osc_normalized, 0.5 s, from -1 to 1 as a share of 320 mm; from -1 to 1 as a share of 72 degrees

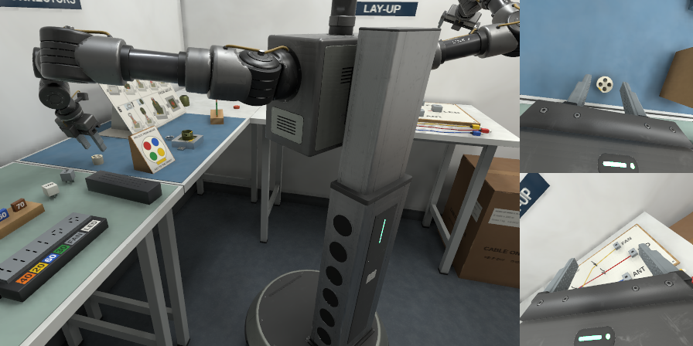R 106 -813 1259, 45 -76 -47, -89 -35 -29, 110. L 552 544 913, 23 -33 -91, -82 -57 0, 53. Base. Camera -505 700 1292, 70 -56 -45, -62 -79 1

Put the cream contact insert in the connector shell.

[0.000, 0.000, 0.000, 0.000, 0.000, 0.000, -1.00, -0.002, -0.002, -0.077, 0.000, 0.000, 0.000, 0.04, 0.000, 0.000, 0.000]
